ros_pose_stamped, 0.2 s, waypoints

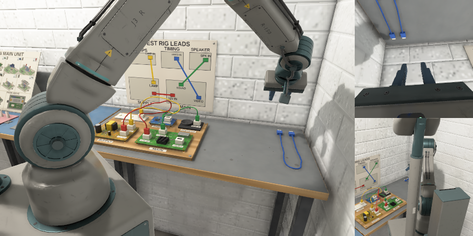R 720 -75 962, 57 38 -72, -55 83 0, 32. Base. Camera -8 -413 1204, 59 70 -40, 76 -65 -1
pose: {position: {x: 0.7198, y: -0.0747, z: 0.9621}, orientation: {x: -0.269, y: 0.889, z: 0.107, w: 0.355}}
gripper: {position: 0.0319}
base: {forward: 0.0000, left: 0.0000, turn_left: 0.000}

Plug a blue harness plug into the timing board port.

pose: {position: {x: 0.7435, y: -0.0912, z: 0.9090}, orientation: {x: -0.264, y: 0.872, z: 0.121, w: 0.395}}
base: {forward: -0.0001, left: 0.0000, turn_left: 0.000}
